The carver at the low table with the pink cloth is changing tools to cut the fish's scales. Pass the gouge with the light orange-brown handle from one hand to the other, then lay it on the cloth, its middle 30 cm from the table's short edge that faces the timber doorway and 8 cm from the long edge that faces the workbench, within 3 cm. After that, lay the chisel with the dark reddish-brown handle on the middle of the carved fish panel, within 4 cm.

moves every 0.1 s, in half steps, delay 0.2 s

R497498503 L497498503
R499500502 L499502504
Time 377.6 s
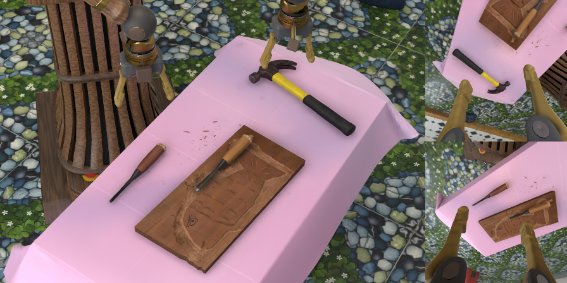C549 R466785530500600501598500521100e407682543 L549788567500600500402500479100e534660587

R499510502e500538494 L501512504e495528484
R499526504e500552494 L501526503e495544484
R499542504e500570494 L501542503e495560484
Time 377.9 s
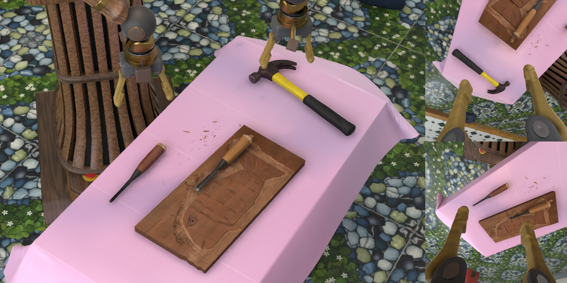C549 R466785529500600501598500521100e407682543 L549789567500600500402500479100e534660587

R501556504e502582494 L499556502e496572482
R499566502e502590494 L499566502e498582480
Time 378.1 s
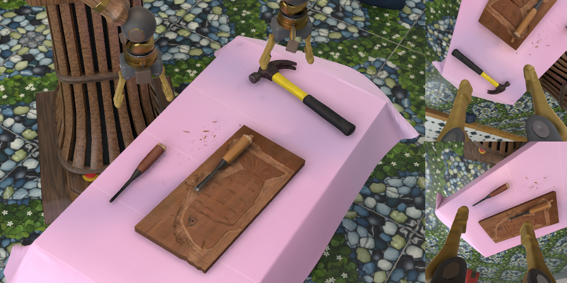C549 R466788529500600501598500521100e407685543 L549792567500600500402500479100e534663587

R499568502e502592494 L499568502e498584480
R499566504e500590494 L501566503e497580482
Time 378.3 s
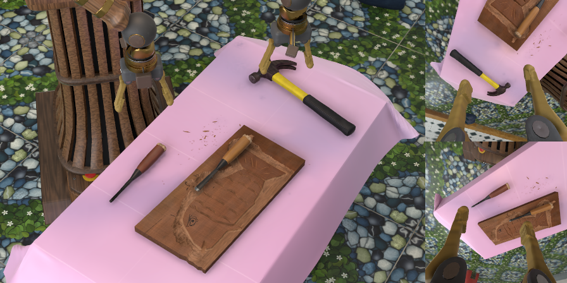C549 R466793529500600501598500521100e407690543 L549797567500600500402500479100e534668586

R499560504e500586494 L501560504e495576484
R499558504e500584494 L501558504e495574484
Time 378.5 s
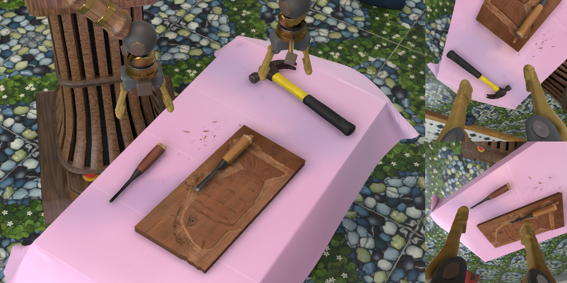C549 R466797529500600501598500521100e407695543 L549801567500600500402500479100e534674586

R499558504e500584494 L499558504e495574484
R499556504e500584494 L499556502e495574484
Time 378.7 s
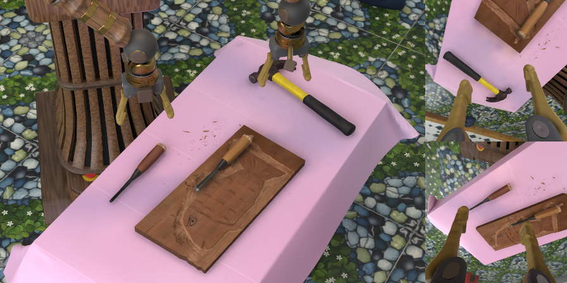C549 R466803529500600501598500521100e407700543 L549807567500600500402500479100e534678586

R499556504e500582494 L499556502e495572484
R499554502e500580494 L501554503e495570484
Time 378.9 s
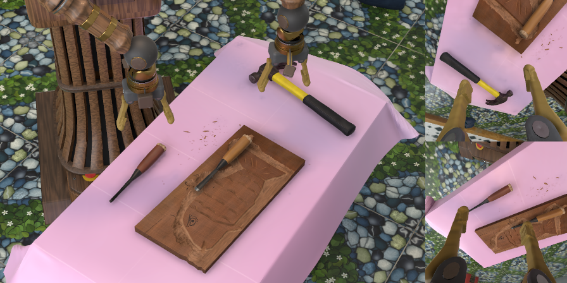C549 R466807529500600501598500521100e407705543 L549810567500600500402500479100e534683586

R499552502e499578496 L501552503e495568484
R499550502e499576496 L501550503e494568485
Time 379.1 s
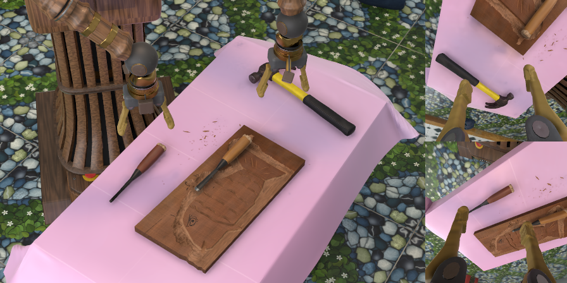C549 R466811530500600501598500521100e407709543 L549815567500600500402500479100e534687586

R499552504e499578496 L499552502e494568485
R499550504e497576495 L499550502e494568485
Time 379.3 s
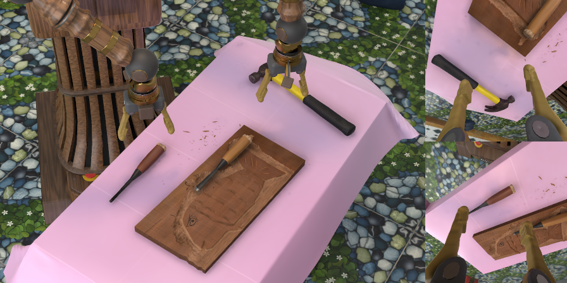C549 R466816529500600501598500521100e407713543 L549820567500600500402500479100e534691586

R499544504e497572495 L499544502e492562487
R499532502e497560495 L499532502e491550489
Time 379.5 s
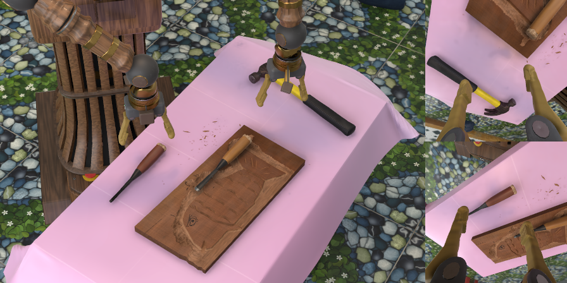C549 R466819529500600501598500521100e407718543 L549823567500600500402500479100e534696586

Re497544495 Le491536489
hold
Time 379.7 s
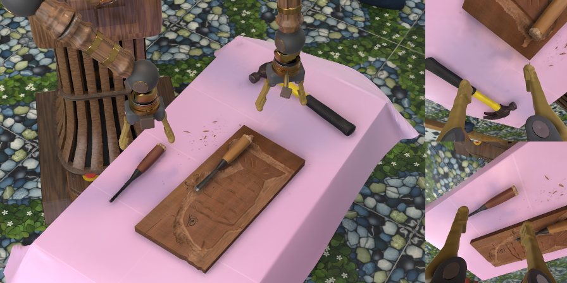C549 R466823530500600501598500521100e407721543 L549827567500600500402500479100e534699586

hold
hold
